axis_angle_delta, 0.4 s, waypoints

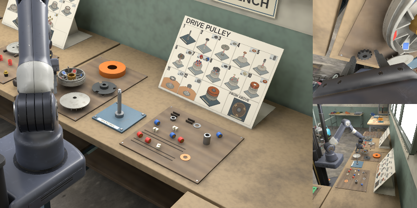R 334 285 19, -27 -33 -90, 79 -62 0, 58. Base. Camera -681 -969 1000, 68 49 -54, 61 -79 5

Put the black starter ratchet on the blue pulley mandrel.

position: 0.0 0.0 -0.2; gripper: 3.7
base: 0.0 0.0 0.0
